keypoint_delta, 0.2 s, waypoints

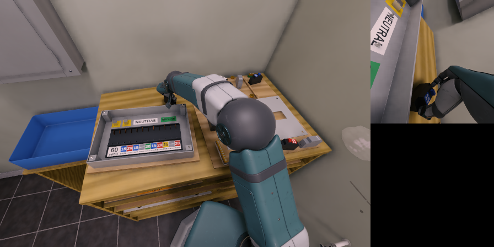R -84 538 590, 25 90 36, -82 0 57, 37, tips 15 11 125, 15 82 126, 6 43 74. Base. Head 29 53. Camera 597, 0 79 61, 100 0 0

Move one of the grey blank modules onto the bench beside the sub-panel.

R501482501506500497498500503t500494500i500507500m500501500 B500500500 E499499
